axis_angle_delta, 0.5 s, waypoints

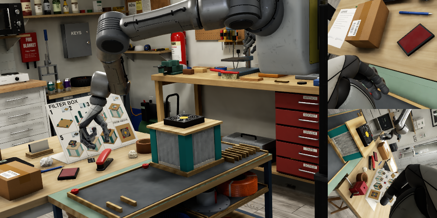R 624 -522 432, 57 1 -82, 5 100 5, 25, tips 14 22 134, 16 80 135, 7 47 80, -11 43 71. L 706 336 172, -29 -21 -94, -56 -76 34, 40, tips 14 -23 134, 26 -79 135, 7 -79 135, -11 -44 71. Base. Camera -637 1192 617, 73 -65 -21, -68 -73 -7

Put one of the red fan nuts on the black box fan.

right position: 0.0 0.0 0.0; gripper: 2.5; thumb: 0.0 0.0 0.0; index: 0.0 0.0 0.0; middle: 0.0 0.0 0.0; ring: 0.0 0.0 -0.1
left position: -1.2 10.9 -6.9; rotation: 0.40 -0.27 0.88 34.0; gripper: 4.0; thumb: 0.0 0.0 0.0; index: 0.0 -0.1 0.0; middle: 0.0 0.0 0.0; ring: 0.0 0.0 0.0
base: 0.0 0.0 0.0
